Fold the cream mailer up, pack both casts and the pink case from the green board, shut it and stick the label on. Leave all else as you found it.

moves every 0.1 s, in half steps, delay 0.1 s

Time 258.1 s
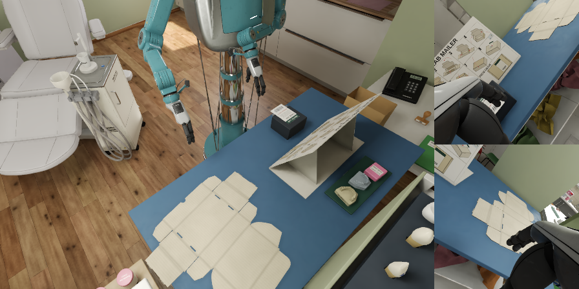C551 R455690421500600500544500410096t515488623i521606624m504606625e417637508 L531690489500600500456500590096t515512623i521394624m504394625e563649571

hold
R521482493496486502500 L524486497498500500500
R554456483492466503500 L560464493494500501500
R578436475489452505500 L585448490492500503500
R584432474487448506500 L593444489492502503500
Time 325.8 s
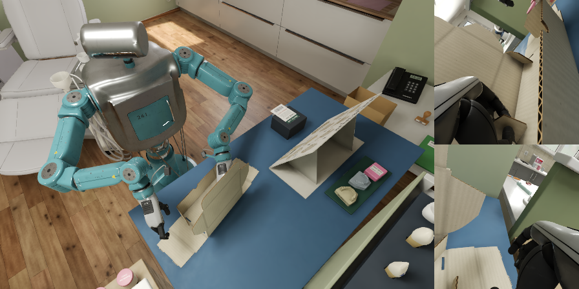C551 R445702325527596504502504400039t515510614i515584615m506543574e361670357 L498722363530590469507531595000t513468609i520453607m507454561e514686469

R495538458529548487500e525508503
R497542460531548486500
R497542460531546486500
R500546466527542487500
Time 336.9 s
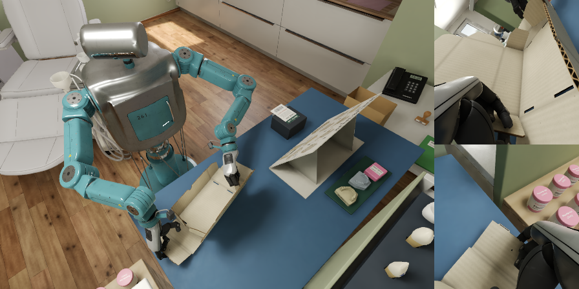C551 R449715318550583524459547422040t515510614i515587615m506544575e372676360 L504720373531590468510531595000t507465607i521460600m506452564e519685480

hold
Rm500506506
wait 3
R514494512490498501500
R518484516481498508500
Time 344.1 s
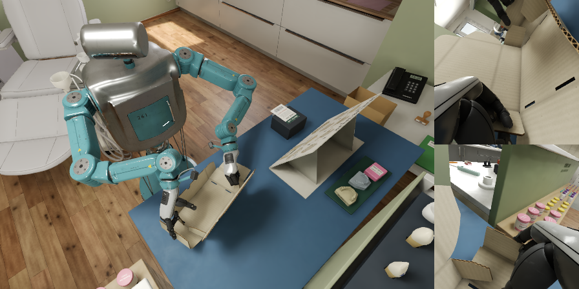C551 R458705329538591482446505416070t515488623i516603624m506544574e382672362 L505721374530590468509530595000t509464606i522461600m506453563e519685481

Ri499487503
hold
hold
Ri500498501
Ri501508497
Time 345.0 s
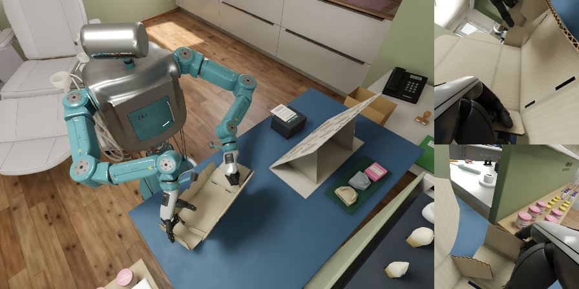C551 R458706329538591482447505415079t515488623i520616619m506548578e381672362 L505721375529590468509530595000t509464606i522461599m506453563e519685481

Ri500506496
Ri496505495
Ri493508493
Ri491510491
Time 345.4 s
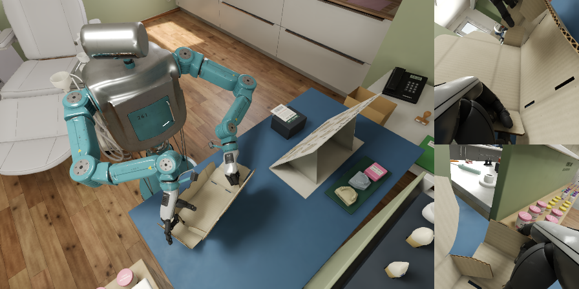C551 R458706329538591482447505415083t515488623i517624613m506548579e381672362 L505721375529590468509531595000t509464606i522461599m506454563e519685481

Ri493512490
Ri498512490
Ri505511490
Ri512508493
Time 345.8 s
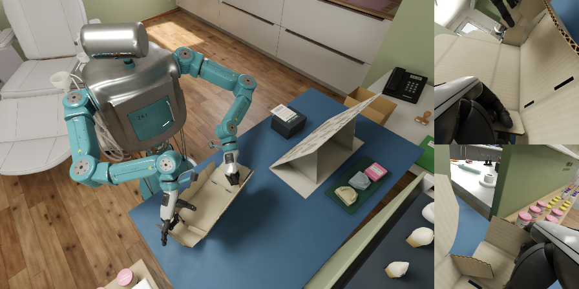C551 R458706329538591482447506415090t515488623i513639600m506548579e381672362 L505721375529590468508531595000t509464606i522461599m506454563e519685481

Ri511502499
R500500500i507496506
Ri499494507
R502500500i494492507
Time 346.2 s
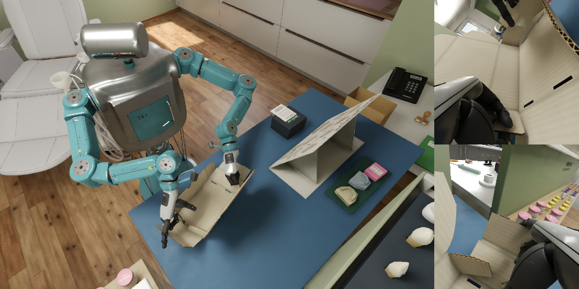C551 R458705329538591482447506415091t515488623i524640601m506548579e381672362 L505721375529590468508531595000t509464606i522461599m506454563e519685481

Ri492493506
Ri494495504
hold
hold
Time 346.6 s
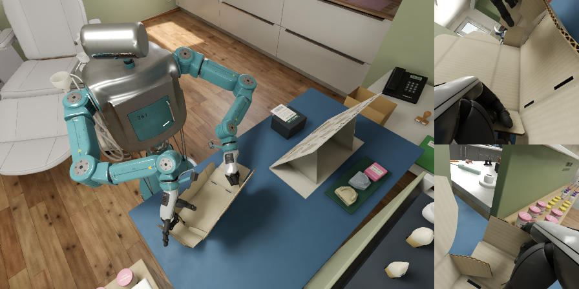C551 R458705329538591482447505415088t515488623i516634606m506548579e381672362 L505721375529590468508531595000t509464606i522461599m506454563e519685481

R500490500 L502510500
R500474500 L502508500
R500462498502500498500 L502504500
R502458496504498496500 L502502500
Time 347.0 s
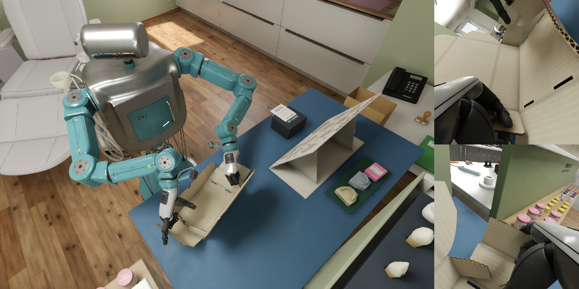C551 R458701330538591483447506415087t515488623i515633607m506548579e382670362 L505721375528591468508531595000t509464606i522461599m506454563e519685481

R501454490507496491500 L502498500
R502454486509496489500 L502496500
R503466488507496491500
R502484496 L500500500
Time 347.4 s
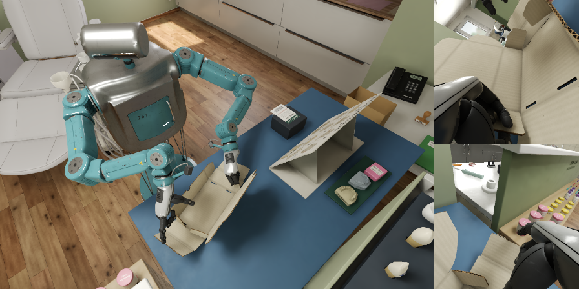C551 R458692328544589489450514414087t515488623i515633607m506548579e380666361 L505721375528591469508530595000t509464606i522461599m506455563e519684481

hold
hold
R504508500494498501500t500504501i500493505m500497497
R508514499488496501500t500512501i500457518m500496495
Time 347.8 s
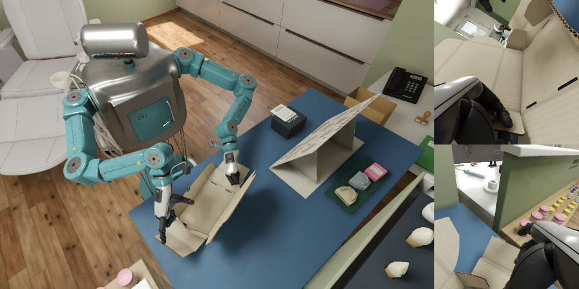C551 R459692327545589488451513414086t515488623i515631608m506547578e380667361 L505721375528591469508530595000t509464606i522461599m506455563e519684481

R510516499486496502500t500517501i500453517
R508516499486494502500t500515501i500462511m500498498
R508516499484494504500t500513500i500480502
R508516499484496504500t500513500i500486500
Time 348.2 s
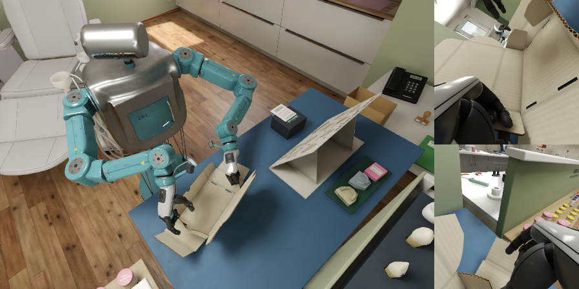C551 R460695327544588480454503411042t515506624i515584625m506544574e380669361 L505721375528591469508530595000t509464606i522461599m506455563e519684481

R510516499486496502500t500512500i500488500
R510518499486494502500t500511500i500495500
R508516497486494502500t500509500i500496500e500502500
R508516499486496504500t500501500i500496500
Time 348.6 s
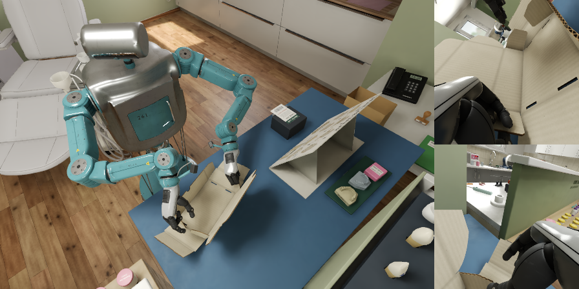C551 R462699326543586473458493410024t515520624i515574625m506543574e380670361 L505721375528591469508530595000t509464606i522461599m506455563e519684481

R508514499486496502500t500509498i501485497m500500497
R508516499486494502500t500502500i500498500m500501500
R506510499490496501500t500509499i500494499m500500499
Rt500498501i499506502m500500502
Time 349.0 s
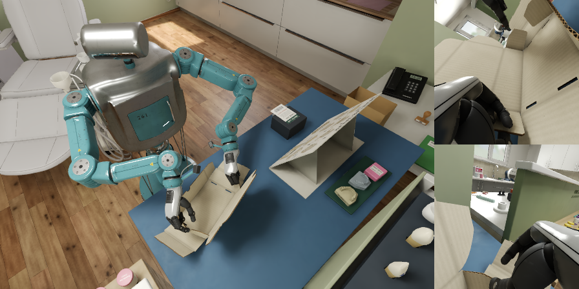C551 R464701326543584466461484409015t515525624i516567625m506544573e381671362 L505721375528591469508530595000t509464606i522461599m506455563e519684481

hold
hold
Ri500502500
hold
R502510498t500506500i500493500
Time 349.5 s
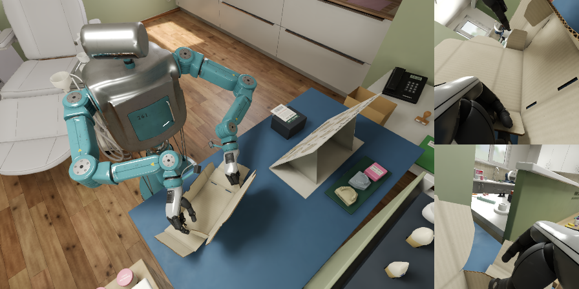C551 R464701326543584466461483410019t515523624i515571626m506543574e381672362 L505721375528591469508530595000t509464606i522461599m506455563e519684481

R507528493i500494500
R511540491i500494500
R513540492t500506499i500494498m500500499
R509534493t500501500i500499500m500501500
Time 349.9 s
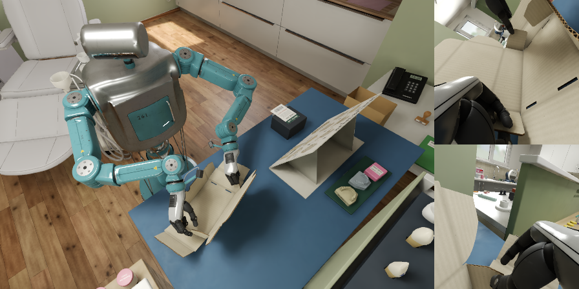C551 R466708324543584466461483410009t515530624i515564626m506543574e382675363 L505721375528591469508530595000t509464606i522461599m506455563e519684481

R507530495m500501500
R504522496m500500501
hold
hold
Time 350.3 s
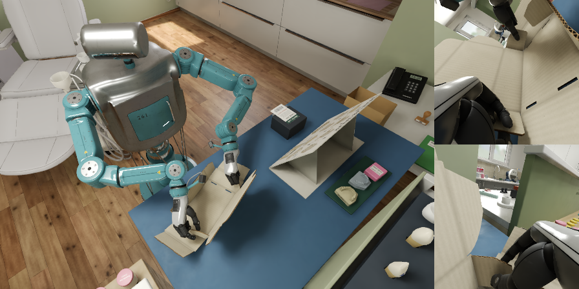C551 R467712324543584466461483410009t515530624i515564626m506544575e383677364 L505721375528591469508530595000t509464606i522461599m506455563e519684481

R500500500
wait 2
Rt500506500i501493500
hold
Ri501493500
Rt500505500i501493500
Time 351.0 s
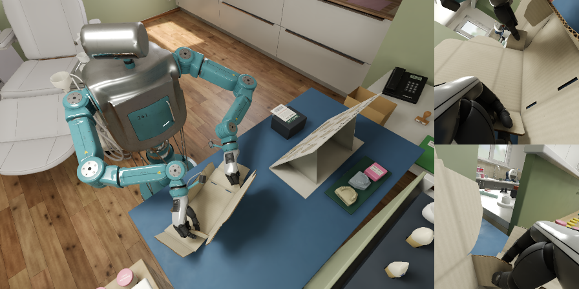C551 R467712324543584466461483410001t515535625i516558626m506544575e383677364 L505721375528591469508530595000t509464606i522461599m506455563e519684481

Rt500505500i501493500
Rt500505500i500494499
Ri500497499
Rt501511496i502488496m500500498
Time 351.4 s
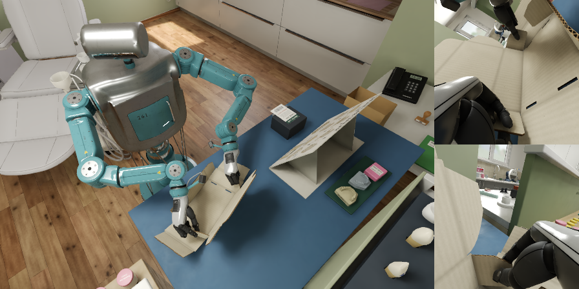C551 R467712324543584466461484410000t515537625i516553626m506544575e383677364 L505721375528591469508530595000t509464606i522461599m506455563e519684481

Rt502522491i504477490m500500497
Rt503532484i505471484m500500497
Ri505474485m500500497
Rt503532485i505472485m500500497
